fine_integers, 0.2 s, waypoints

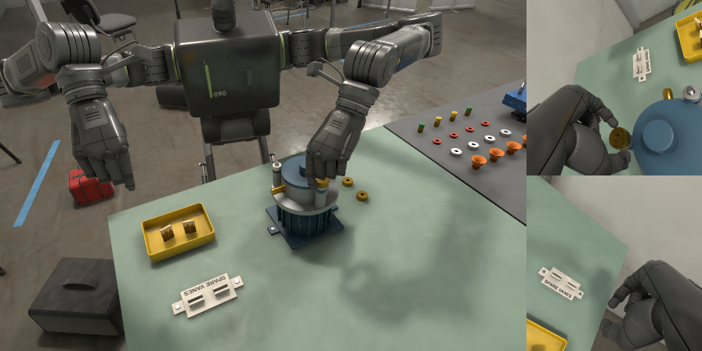R 564 -220 1049, 0 1 -100, 97 26 0, 7, tips 15 31 124, 15 63 125, 6 44 74, -10 40 66, -22 39 60. L 559 127 979, 0 0 -100, -64 77 0, 20, tips 15 -23 124, 15 -71 126, 6 -45 63, -10 -43 56, -22 -42 51. Base. Camera 1037 -51 1417, -76 10 -65, 17 98 -5
56412,-21991,104944,-19079,-24899,-70,705,1497,3115,12407,1539,6273,12508,634,4368,7411,-987,4009,6595,-2160,3871,5965,55917,12744,97938,-10592,29560,35,1963,1459,-2343,12413,1488,-7135,12555,641,-4477,6283,-1015,-4255,5570,-2176,-4171,5108,0,0,0

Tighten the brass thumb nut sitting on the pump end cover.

56438,-21971,104903,-19083,-24902,-52,729,1436,3135,12457,1540,6267,12458,608,4298,7341,-988,4009,6604,-2134,3876,5984,55922,12625,97906,-16697,26633,9,1959,1460,-2250,12414,1494,-7079,12553,641,-4263,7018,-1013,-4091,6137,-2179,-4062,5417,6,5,4
